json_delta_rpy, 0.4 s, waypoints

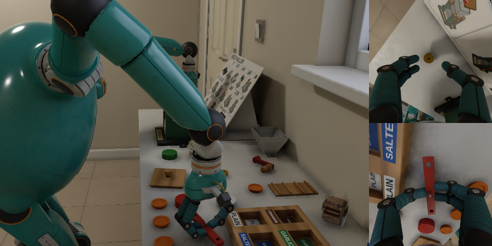R 239 -563 834, 3 0 -100, -100 1 -3, 11, tips 0 -14 128, 12 13 129, -12 13 129. L 622 230 871, 0 0 -100, 41 -91 0, 45, tips 0 32 145, 12 -31 147, -12 -30 147. Base. Camera -103 -1102 1284, 45 84 -32, 89 -46 2

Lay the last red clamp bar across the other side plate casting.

{"right": {"position": {"x": 24.2, "y": 61.5, "z": 39.1}, "rotation": {"roll": -0.1, "pitch": 0.0, "yaw": 8.6}, "grip": 0.00, "thumb": {"thumb_x": 0.0, "thumb_y": 9.7, "thumb_z": -5.7}, "index": {"index_x": 0.0, "index_y": -8.6, "index_z": -4.0}, "middle": {"middle_x": 0.0, "middle_y": -8.6, "middle_z": -3.9}}, "left": {"position": {"x": -0.3, "y": 0.4, "z": 0.0}, "thumb": {"thumb_x": 0.0, "thumb_y": 0.1, "thumb_z": 0.0}, "index": {"index_x": 0.0, "index_y": -0.4, "index_z": -0.1}, "middle": {"middle_x": 0.0, "middle_y": 0.0, "middle_z": -0.1}}, "base": {"forward": -0.1, "left": 0.0, "turn_left": 0.0}}
